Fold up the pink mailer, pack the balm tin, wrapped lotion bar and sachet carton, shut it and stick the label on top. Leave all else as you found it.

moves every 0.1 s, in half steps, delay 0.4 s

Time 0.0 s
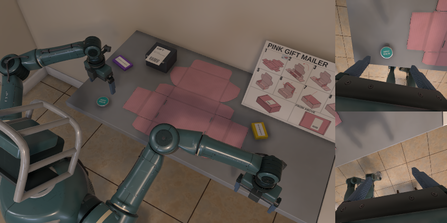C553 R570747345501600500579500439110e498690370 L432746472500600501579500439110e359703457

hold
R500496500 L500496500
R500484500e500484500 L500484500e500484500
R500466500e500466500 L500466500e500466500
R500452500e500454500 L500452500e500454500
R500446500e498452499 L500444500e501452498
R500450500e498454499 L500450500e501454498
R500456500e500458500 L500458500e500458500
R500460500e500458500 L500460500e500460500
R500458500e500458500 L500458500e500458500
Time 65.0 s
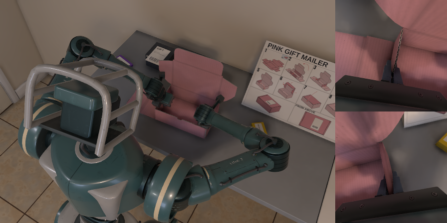C553 R549771444528583547588498452011e578700363 L498774471519591537588500453003e423686461

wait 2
R506518506
R505530508
R505534508500504493500e490508524
R505536508498506492522e489512526
R506536506495508490500e489512531
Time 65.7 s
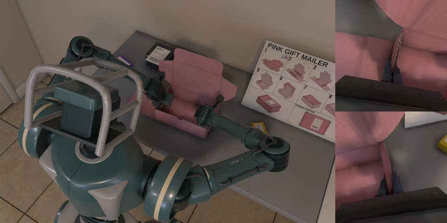C553 R550771445528583548588498453010e578700363 L498774471519591537589500454003e423686461

R506532506496510488500e486514531
R506532506497510486500e485516533
R505532508497510486500
hold
R499534509501508491500
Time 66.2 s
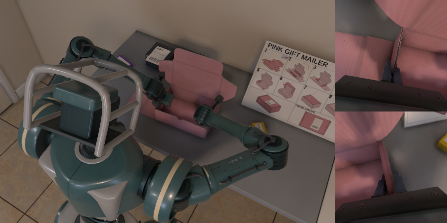C553 R550772444531584546587494451029e577700366 L498774471519591537589500454003e423687461

hold
hold
hold
R499532509
R499526509500504496500
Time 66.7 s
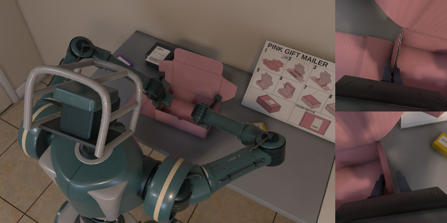C553 R551772444536583542585489449032e576699368 L498774471519591537589500454003e423687461

R498494508493504500500
R498456508486502508500
R499418506482502510500
R496406500480500514500
R481416505481498516500
R462434512480498518468
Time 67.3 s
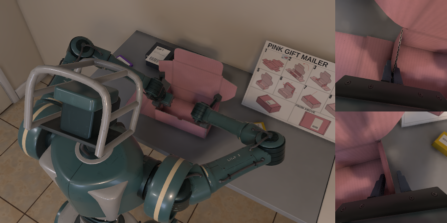C553 R550771444533586538586489449032e575697369 L498774471519591537589500454003e423686461

R440472518477498519500
R434512521477498519500
R453556516479498520500
R481584508480498518500
R497596501480498518500
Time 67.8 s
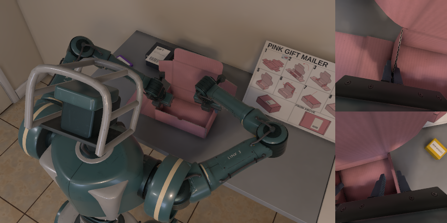C553 R544750446520595523587493452023e572688373 L498774471519591537589500454003e423686461

R500592500480498518500
R502570501488498512500
R501544503
R501522503
R502516501
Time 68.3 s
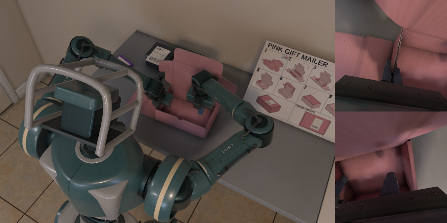C553 R536767448504600504589498454000e568699382 L498774471519591537589500454003e423686461

R502514501e498498503
R502514501
hold
hold
R502480504
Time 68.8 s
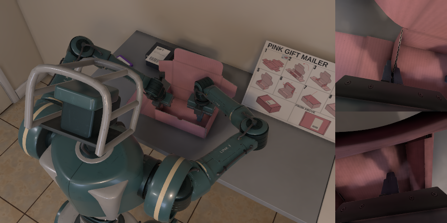C553 R536776448500600500589500455000e567702383 L498774471519591537589500453003e423686461

R502448508
R503420511
R502418508
R502418508
R500426507
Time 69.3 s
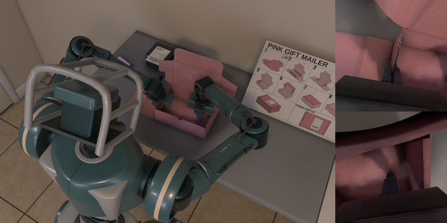C553 R536771449500600500589500455000e567699383 L498774471519591537589500453003e423686461

R499464497
R500510488
R500554488
R500576496
R499586502
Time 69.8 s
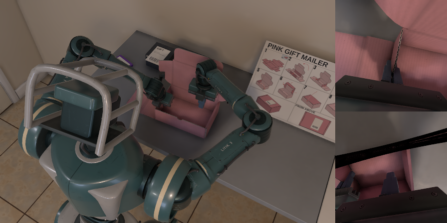C553 R536752450500600501589500455000e567691382 L498774471519591537589500453003e423686461

R501582503 L498520499497502501519
R500562500
R500540500
R501524503e497502505
R501516503e497498505 L489512503
